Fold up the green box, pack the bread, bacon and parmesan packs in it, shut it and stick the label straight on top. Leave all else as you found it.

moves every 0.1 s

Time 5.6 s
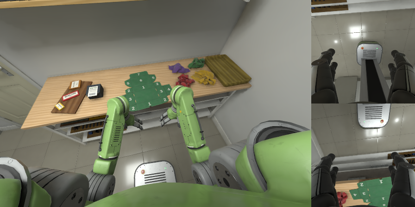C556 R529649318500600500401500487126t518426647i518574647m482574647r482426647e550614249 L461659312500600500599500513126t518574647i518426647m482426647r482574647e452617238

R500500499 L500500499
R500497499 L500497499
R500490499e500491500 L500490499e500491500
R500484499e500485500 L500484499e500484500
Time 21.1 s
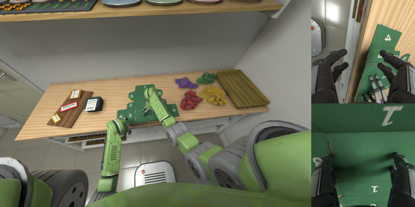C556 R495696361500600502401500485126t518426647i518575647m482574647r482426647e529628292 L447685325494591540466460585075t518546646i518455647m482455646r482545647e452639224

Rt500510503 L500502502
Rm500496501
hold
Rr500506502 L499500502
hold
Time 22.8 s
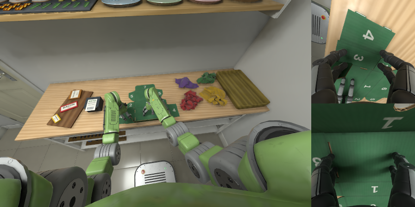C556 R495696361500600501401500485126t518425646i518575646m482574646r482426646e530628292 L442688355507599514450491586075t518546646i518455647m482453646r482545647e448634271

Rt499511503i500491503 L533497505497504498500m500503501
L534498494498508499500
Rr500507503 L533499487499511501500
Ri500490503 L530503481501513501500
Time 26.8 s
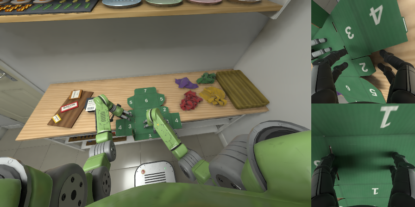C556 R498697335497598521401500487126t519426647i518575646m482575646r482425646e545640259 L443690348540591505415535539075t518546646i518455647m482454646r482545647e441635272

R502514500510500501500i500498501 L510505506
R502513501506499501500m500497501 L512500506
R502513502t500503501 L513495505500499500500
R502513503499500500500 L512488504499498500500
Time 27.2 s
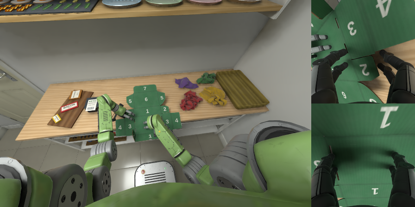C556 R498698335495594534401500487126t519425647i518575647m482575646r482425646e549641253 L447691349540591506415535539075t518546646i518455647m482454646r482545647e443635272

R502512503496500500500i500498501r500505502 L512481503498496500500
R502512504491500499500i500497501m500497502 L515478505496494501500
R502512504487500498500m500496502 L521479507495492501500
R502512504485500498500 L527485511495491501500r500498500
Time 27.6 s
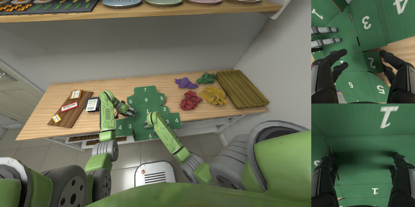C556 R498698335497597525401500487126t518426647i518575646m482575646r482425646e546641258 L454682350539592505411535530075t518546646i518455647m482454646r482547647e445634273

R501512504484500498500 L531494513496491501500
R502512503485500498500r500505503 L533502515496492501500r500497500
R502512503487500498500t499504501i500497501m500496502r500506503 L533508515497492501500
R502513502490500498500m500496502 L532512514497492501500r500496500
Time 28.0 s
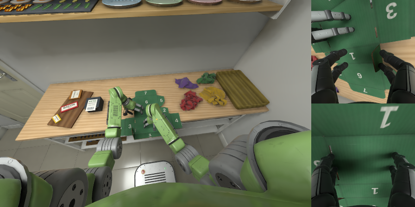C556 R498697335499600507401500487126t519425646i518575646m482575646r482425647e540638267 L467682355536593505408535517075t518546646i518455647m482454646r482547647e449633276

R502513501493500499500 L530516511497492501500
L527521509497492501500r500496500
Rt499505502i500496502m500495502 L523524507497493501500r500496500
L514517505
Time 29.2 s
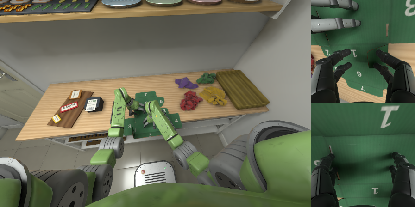C556 R498697335500600501401500487126t518426646i518575646m482575646r482426646e538637270 L468684357536593507407535504056t518536646i518464647m482464646r482535647e450634276

Rr500507503 L453483489500498497500t500472491i500540485m500540486r500460485
Rt499506503m500494503 L453491485498497498500t500467488i500543481m500543481r500458481
L453497482496496498500t500510503i500485504m500485504r500517504
Ri500494503 L455500479496496498500m500473509
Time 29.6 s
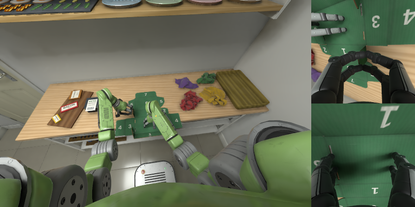C556 R498697335500600501401500487126t518425647i518574646m482574647r482425646e539637270 L448679351539592508408539500000t518512640i518497637m482493639r482506638e443634273

L462507472497496497500
Rr500508503 L469513465497496498500
Ri500494502m500494502 L473517461497497499500r500504501
L475519460497497499500t500501500
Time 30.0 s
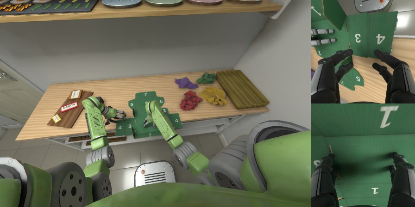C556 R498697335500600501401500487126t518425647i518574647m482574647r482425646e539637270 L434683336542591507410542493048t518532647i518468646m482468647r482533646e441636263

Rt500507502 L476520460497497498500
L478521462
L485523474498499499500
L493526486498499500500
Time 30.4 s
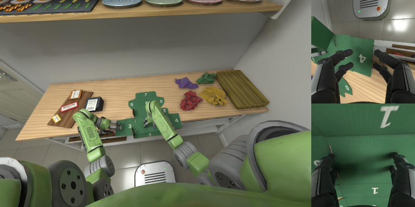C556 R498697336500600501401500487126t518425646i518574646m482574646r482425646e539637270 L426691321544590506411544489049t518533647i518468646m482467647r482533647e442638254

L502526496
Rr500509503 L509521501
Rm500493502 L515513503
Rt499508502 L518502504
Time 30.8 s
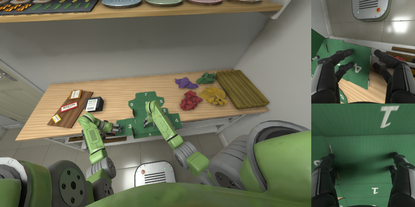C556 R498697335500600501401500487126t519425646i518575646m482574646r482426646e539637270 L428700320543590506411544488049t518533646i518468646m482467647r482533647e443640252

Ri500493502 L517484506503498501500
Rt499508503m500493503 L513468509506497502500
Ri500493503 L511461514507497502500
L512462520507497502500
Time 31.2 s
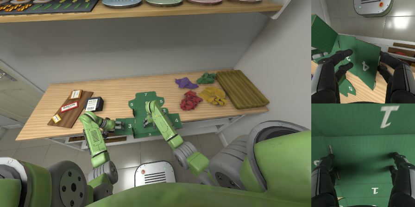C556 R498697336500600501401500487126t518425646i518575646m482574646r482426646e539637270 L434689323541590513410542488051t519534647i518468646m482467647r482533647e446640249

L514464524507496502500t500498500
Ri500492503 L517466525507496502500t500498500
L521469525505498502500t500498500
Rt500509503m500492503 L525471525504499502500t500498500
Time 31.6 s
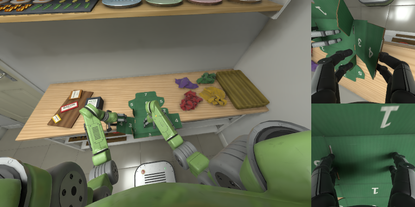C556 R498697336500600501401500487126t518426646i518575646m482574646r482426646e539637270 L441675333537590523409540488049t519533647i518468646m482467647r482534647e447639250

L530475523502499502500t500499500
Rr500509504 L534479520
L538484516500500501500
Rr500510504 L540489513500500502500
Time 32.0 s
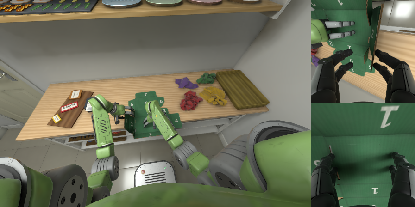C556 R498697336500600501401500487126t518426646i518575646m482574646r482426647e539637270 L452666340534591525408538487049t519533647i518468646m482467647r482534647e448637256

L543494510
L542497508500500501500
Ri500491503r500510503 L527500505
L510500503
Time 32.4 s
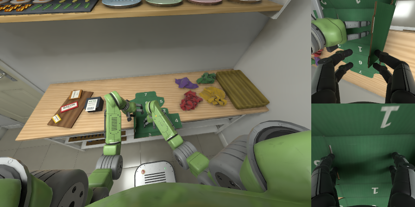C556 R498697335500600501401500487126t519426646i518575646m482574646r482426647e538637270 L470664343531592525407535487050t519533647i518468646m482467647r482533647e451637258

hold
hold
Rt499509503
hold
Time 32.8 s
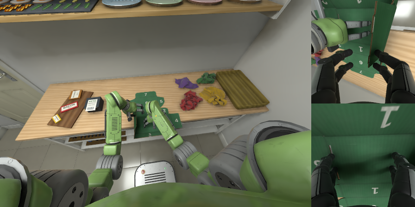C556 R498697336500600501401500487126t518426646i518575646m482574646r482426647e539637270 L470663343532591525407536487049t519533647i518468646m482467647r482533647e451637258

hold
L500502502t499499499
Rt499510503i500490503m500491503
hold
Lt500499500
Ri500490504
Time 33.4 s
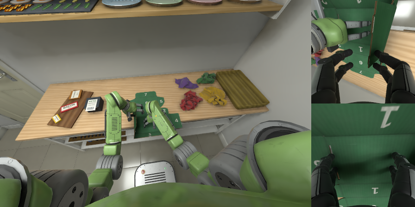C556 R498697336500600501401500487126t518426646i518574646m482574646r482426647e539637270 L470664343532591525407536487049t518533646i518468646m482467647r482533647e451638258

L491497501500500502500t501501501i500505501m500506500r500494500
Rt499510504 L475490499499500505500i500511501m500511500r500488500
L462486499498500509500t500496500i500505499m500505499r500494499
Rm500491504 L456487500498500513500t500491499i500507498m500507498r500492498
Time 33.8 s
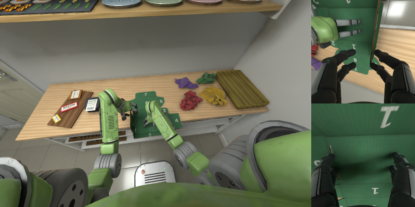C556 R498697336500600501401500487126t518426647i518574647m482574646r482426647e538637270 L459659342524594524405527487041t518532647i518475646m482475646r482525647e450635259

L467499510497500513500t500488498i500508497m500508497r500491497
Ri500490504 L489517526494501511500t500490498i500509498m500510498r500490498
Rm500491503 L506531536492501510500t500491498i500510498m500510498r500490498
Rt500510503 L511538536492501508500t500495499i500508498m500508498r500492498
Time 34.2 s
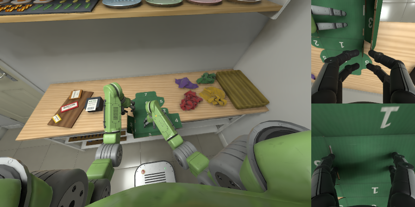C556 R498697336500600501401500487126t518426647i518574647m482574647r482427647e539637270 L454666352509598516401511487017t519518644i518485644m482485643r482515644e451632269

L509538528494500505500t500496500i500507498m500506498r500494498
Ri500490503 L505535517496500502500t500498501i500504500m500503500r500497500
Rr500509503 L502533507497500501500t500505503i500491504m500491504r500509504
L500532502498500500500
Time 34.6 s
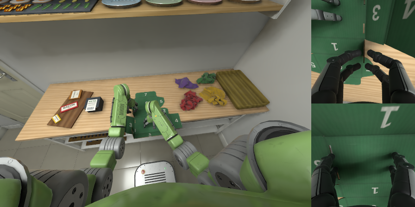C556 R498697335500600501401500487126t518426647i518574647m482574647r482426647e538637270 L456680357505599509401506487017t519518645i518485645m482485645r482515645e452632276

L500525501498500499500
L500513501
Ri500489503 L500503501500500500500
Rr500509503 Lr500501500
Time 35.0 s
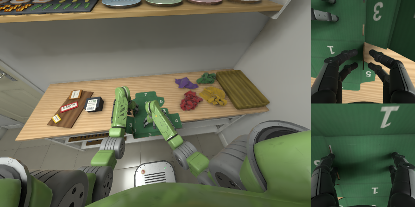C556 R498697335500600501401500487126t518426647i518574646m482574647r482426647e539637270 L456685357506600508401507487025t519521646i518480647m482480646r482520647e452633277

hold
Rm500492502
Lt500498500i500503500m500502500r500497500
Rt499510503 L499503502t500495500i500505500m500504500r500495500
L499504501i500505500m500504500r500495500
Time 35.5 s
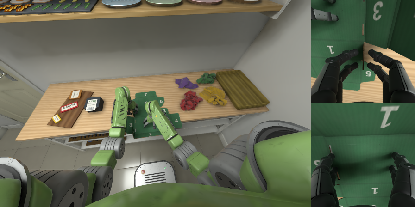C556 R498697335500600501401500487126t518426647i518574646m482574646r482426646e539637270 L455685357506600508401507487019t519518646i518483647m482482646r482518647e452633276

Ri500489504 L500504501t500496500i500505500m500504500r500494500
L500504501t500496500i500505500m500505500r500494500
L500504501t500496500i500505500r500494500
Rm500492503 L500504501t500496500i500505500m500505500r500494500
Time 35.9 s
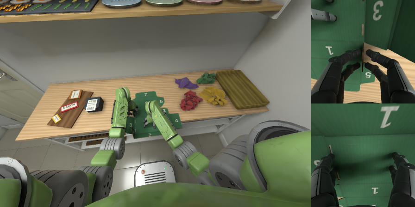C556 R498697335500600501401500487126t518426647i518574646m482574646r482426646e539637270 L455687357506600508401507486009t519513646i518488647m482487646r482511647e452634276

L500503501t500496500i500505500m500505500r500494500
Ri500489505 Lt500496500i500505500m500505500r500494500
R502512498 Lt500496500i500506500m500505500
Lt500496500i500501499m500505500r500499499
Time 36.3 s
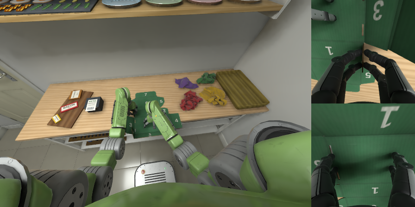C556 R498697335500600501401500487126t518426647i518574647m482573647r482426647e538637270 L455687357506600508401507486001t519508647i518492648m482491647r482508648e452634276

R502511498i500489504 Lt500495500m500500499
R502510498m500493503 Lt500489494i500519490m500517491r500479489
R502502498r500508503 Lt500478486i500536477m500533478r500463476
R502495500i500489503 L500501503t500470478i500546463m500544465r500455464
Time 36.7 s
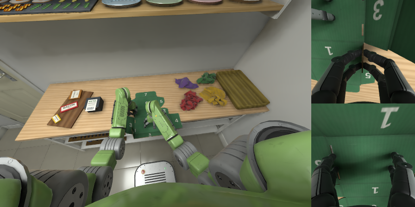C556 R498696335500600501401500487124t518431648i518571648m482571648r482430648e539637269 L456687356506600508401507486000t519505645i518493646m482493646r482505646e452634275

R501494509t500506502 L500500511i500545464
R500497519t500499500i500496501m500500501r500500501 L499499520t500472480i500544465m500543466r500457465
R499499525t501493498i500507498m500505498r500494498 L499499525r500458466
R499499524t501493497i500509496m500506497r500493497 L499499524
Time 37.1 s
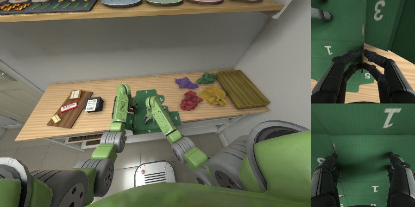C556 R498695342500600500401500487121t518430648i518567649m482570649r482430649e537635274 L455687365506600507401507487000t519505645i518493646m482493646r482505646e452631281

R499499515t501495498i500508497 L500499515
R500499504t500497499i500505498
hold
Rm500501500
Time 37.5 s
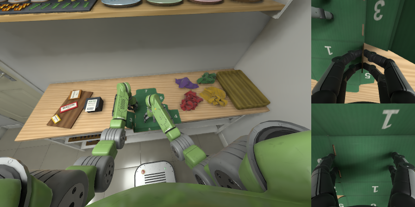C556 R498695344500600500401500487126t518426647i518574647m482573647r482426646e535634276 L455687367506600508401507487000t519505645i518493646m482493646r482505646e452629285

hold
hold
L500500499
R499501500 L500499497
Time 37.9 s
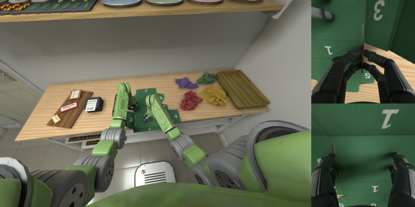C556 R498695345500600500401500487126t518426647i518574647m482574647r482426646e535634276 L455687367506600508401507486000t519505645i518493646m482493646r482505646e452629285

hold
hold
hold
hold
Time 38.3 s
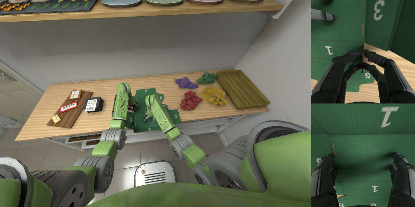C556 R498695345500600501401500487126t518426647i518574647m482574647r482426646e535634277 L455687366506600508401507486000t519505645i518493646m482493646r482505646e452629284

Rt500505500i500496500m500496500r500505500 Lt500482489i500530482m500529482r500471482
Rt500510500i500490500m500490500r500511500 L500500501t500497499i500506498m500506498r500494498
Rt500512500i500488500m500489500r500512500 Lt500501500i500499500m500499500r500501500
Rt500510500i500489500m500489500r500511500 L500499501t500501500i500499500m500499500
Rt500507500i500489500m500489500r500511500 Lt500501499i500499499m500499499r500501499
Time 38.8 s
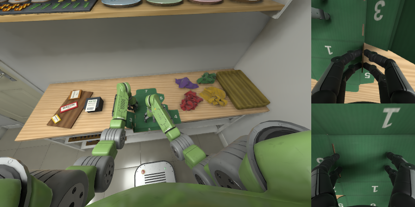C556 R498695345500600500401500487107t518439647i518561647m482562647r482439647e535634277 L455687367506600508401507486001t519508646i518491647m482490646r482507647e452629285

R502497499500499500500t500505500i500489500m500489500r500512500 L501497500t500501499i500498499m500499499r500502499
R508487500503494503500t500505500i500489500m500489500r500512500 L501486500502501501500t500508500i500492500m500493500r500510500
R515476500507488505500t500506500i500491500m500491500r500505500 L502475500504501502500t500515500i500486500m500486500r500516500
R523475497507483503500t500507500i500496500m500496500r500504500 L509474496504501503500t500518501i500483501m500482501r500519501
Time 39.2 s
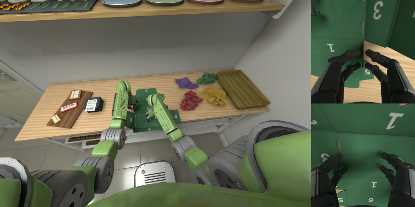C556 R500692345497600503402498481089t518445647i518550647m482550647r482452647e538635273 L455684367505599509401507487010t519513646i518487646m482487646r482512646e453628284

R529480494506481499500t500508500i500497500m500497500 L517480492502500503500t500518500i500482500m500481500r500519500
R533484494505481497500t500501500i500494500m500494500r500508500 L525488490501500503500t500518501i500482500m500482500r500518500
R534485494504481496500t500512500i500475497m500475497r500525497 L530495489500500502500t500518501i500481500m500482500r500518500
R533486494504481496500t500502500i500500499m500499500r500499500e511493483 L531498487499500502500t500518500i500481500m500481500r500518500e508502497
